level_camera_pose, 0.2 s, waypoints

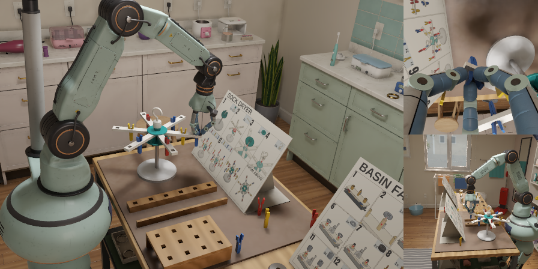R 30 706 1326, -7 100 2, -99 -7 10, 10, tips 0 -13 146, 11 6 147, -12 6 147. Base. Camera 910, 3 48 88, 100 -6 0
R508677581493600502401493510010t500500500i500500500m500500500 B500500500

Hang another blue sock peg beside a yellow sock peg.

R508676581493600502401493510017t500497500i503502500m497502500
